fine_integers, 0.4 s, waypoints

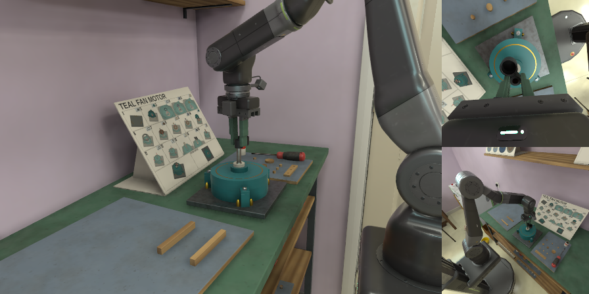R 496 -174 162, -1 0 -100, -93 36 1, 22. Base. Camera 187 648 403, 39 -88 -28, -92 -40 -3
49595,-17370,16216,17709,-25856,-21,2159,0,0,0

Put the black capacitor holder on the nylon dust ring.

49559,-17391,13239,17704,-25852,-30,26,-11,2,0
